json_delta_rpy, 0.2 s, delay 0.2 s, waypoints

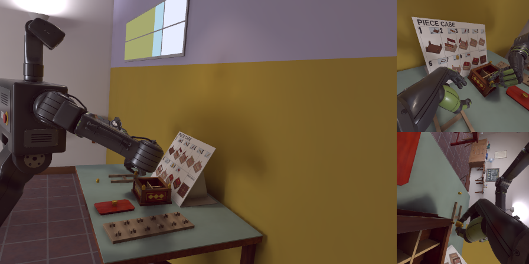R 458 -22 102, 53 47 -70, -67 74 0, 5, tips 16 32 124, 16 57 126, 6 45 63, -10 43 56, -22 41 51. L 513 119 138, -38 -60 -70, -83 56 -3, 34, tips 15 -22 125, 23 -71 126, 6 -71 126, -10 -40 66, -22 -39 60. Base. Camera -259 -1228 535, 66 73 -15, 75 -66 10

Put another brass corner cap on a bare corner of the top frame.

{"right": {"position": {"x": -1.6, "y": 0.5, "z": -8.7}, "rotation": {"roll": 0.0, "pitch": -0.2, "yaw": 0.1}, "grip": 0.00, "thumb": {"thumb_x": 0.9, "thumb_y": 5.2, "thumb_z": -1.1}, "index": {"index_x": 1.1, "index_y": -4.4, "index_z": -1.2}, "middle": {"middle_x": 0.0, "middle_y": -1.5, "middle_z": 2.6}, "ring": {"ring_x": 0.1, "ring_y": -1.2, "ring_z": 2.7}, "little": {"little_x": 0.9, "little_y": -1.0, "little_z": 2.1}}, "left": {"position": {"x": 0.0, "y": 0.3, "z": -0.1}, "rotation": {"roll": 0.1, "pitch": -0.1, "yaw": 0.1}, "grip": 0.36, "thumb": {"thumb_x": 0.1, "thumb_y": 0.7, "thumb_z": -0.4}, "index": {"index_x": -0.4, "index_y": 0.1, "index_z": 0.0}, "middle": {"middle_x": -0.5, "middle_y": -0.1, "middle_z": -0.1}, "ring": {"ring_x": 0.0, "ring_y": 0.1, "ring_z": 0.0}, "little": {"little_x": 0.2, "little_y": 0.0, "little_z": 0.0}}}
